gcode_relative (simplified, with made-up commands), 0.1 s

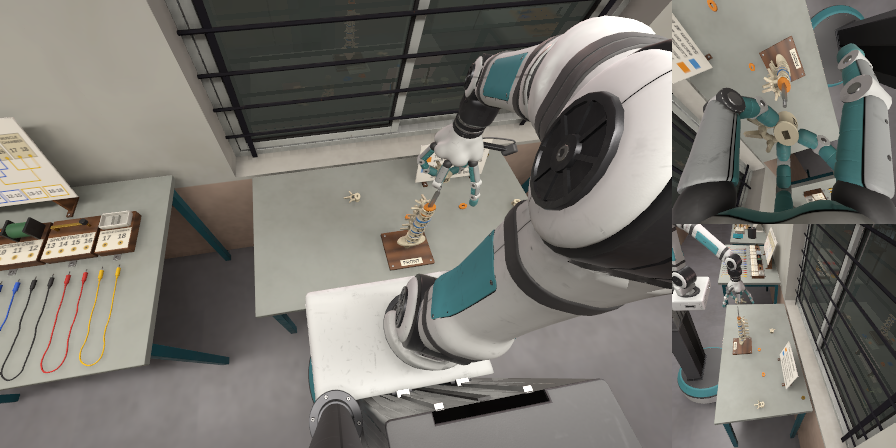R 388 -149 437, -1 0 -100, -20 98 0, 29, tips 0 -23 132, 90 -29 145, 14 18 132, -13 17 132, -89 -29 145. Base. Camera 5 176 981, 47 -8 -88, -16 -99 0

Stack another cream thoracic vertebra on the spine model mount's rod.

G91 G1 X-0.6 Y-1.5 Z-6.7 A-0.1 B-0.2 C1.8 S14.0
M100 (thumb) 0.0 -0.8 0.9
